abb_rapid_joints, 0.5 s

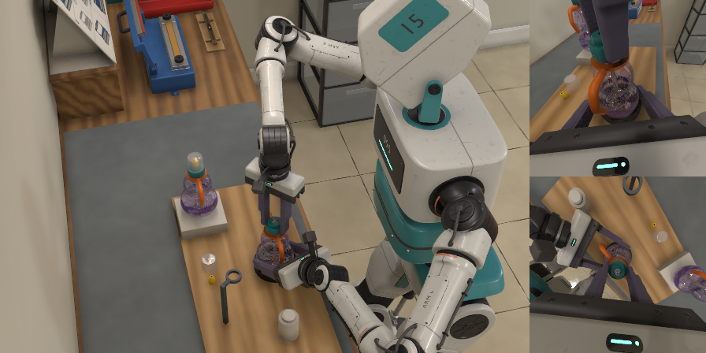R joints 111 16 -104 102 -71 78 35, 393 -17 171, 0 0 -100, 73 -68 0, 42. L joints 60 49 -97 124 -152 22 34, 394 -19 53, 34 -78 -53, -92 -40 1, 89. Torso joints 354. Camera 621 1199 1533, -12 -71 -70, -98 18 -1
T_ROB_R: MoveAbsJ [111.3,15.9,-104.0,102.5,-71.3,78.4,35.1], vmax, fine, tool0;
T_ROB_R: g_MoveTo 41.7;
T_ROB_L: MoveAbsJ [59.6,49.5,-96.5,123.5,-152.0,22.4,33.7], vmax, fine, tool0;
T_ROB_L: g_MoveTo 89.3;
Set_torso [353.8];

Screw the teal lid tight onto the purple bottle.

T_ROB_R: MoveAbsJ [116.6,14.6,-109.9,102.7,-66.7,73.0,91.9], vmax, fine, tool0;
T_ROB_R: g_MoveTo 32.0;
T_ROB_L: MoveAbsJ [59.4,49.4,-96.4,123.6,-152.3,22.7,33.8], vmax, fine, tool0;
T_ROB_L: g_MoveTo 79.6;
